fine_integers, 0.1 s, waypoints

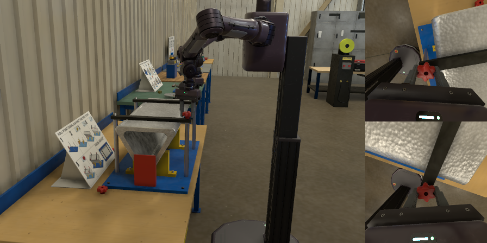R 387 -198 317, 0 0 -100, 42 -91 0, 42. L 388 204 316, 0 1 -100, 96 -28 0, 42. Base. Camera 223 1772 715, 11 -96 -27, -99 -12 2
38741,-19768,31722,30657,6809,-11,4158,38818,20406,31604,-25056,-18830,-172,4173,0,0,0

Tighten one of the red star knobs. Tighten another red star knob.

38802,-19617,31696,31320,2340,-31,5858,38947,20339,31677,-27508,-15045,-172,5873,-38,43,1
